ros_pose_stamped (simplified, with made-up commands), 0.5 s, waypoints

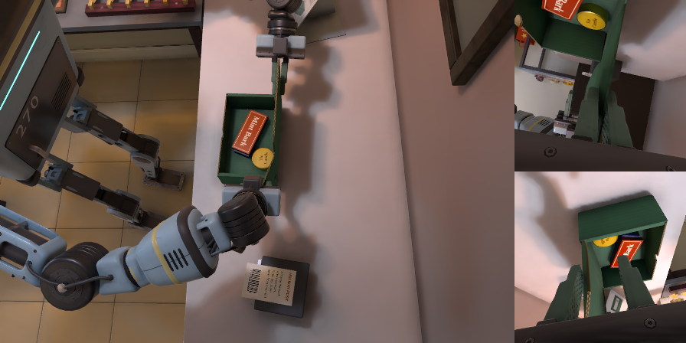R 602 -50 170, -11 51 -86, -98 -20 0, 38. L 586 191 166, 15 -86 -49, 98 18 -2, 6. Base. Camera 736 -255 1005, -16 27 -95, 96 27 -9
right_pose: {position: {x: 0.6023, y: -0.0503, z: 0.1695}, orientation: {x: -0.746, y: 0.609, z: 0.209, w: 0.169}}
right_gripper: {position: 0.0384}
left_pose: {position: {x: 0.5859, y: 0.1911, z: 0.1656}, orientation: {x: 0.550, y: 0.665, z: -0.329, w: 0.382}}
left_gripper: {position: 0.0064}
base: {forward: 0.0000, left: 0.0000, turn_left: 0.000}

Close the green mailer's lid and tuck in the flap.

right_pose: {position: {x: 0.5713, y: -0.0065, z: 0.1721}, orientation: {x: -0.749, y: 0.606, z: 0.203, w: 0.175}}
right_gripper: {position: 0.0352}
left_pose: {position: {x: 0.5855, y: 0.1912, z: 0.1651}, orientation: {x: 0.547, y: 0.669, z: -0.319, w: 0.390}}
left_gripper: {position: 0.0000}
